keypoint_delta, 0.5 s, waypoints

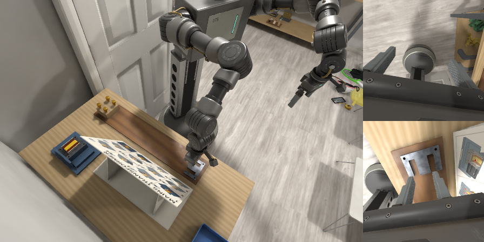R 110 817 357, 0 100 0, -59 0 -81, 38. L 560 621 572, 0 100 0, -84 0 -55, 110. Base. Camera 901, 5 82 57, 100 -7 0

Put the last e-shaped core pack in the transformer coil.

R514537491499500501503500498 L499500499 B500500500
